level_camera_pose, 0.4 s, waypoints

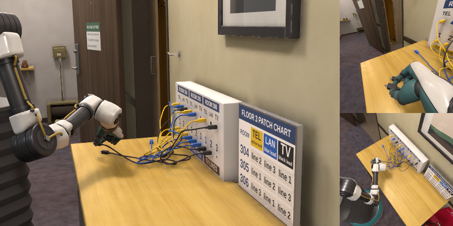R -271 435 1685, -55 76 34, 53 0 85, 3, tips 16 34 124, 16 59 125, 7 45 63, -10 43 56, -22 42 50. Base. Camera 496, 0 19 98, 100 2 0
R432609671445576534553500585003t500500500i500500500m500500500r500500500l500500500 B500500500

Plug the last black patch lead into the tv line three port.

R437601666454575548572500569000t500513496i502488496m500500501r500501500l501499501
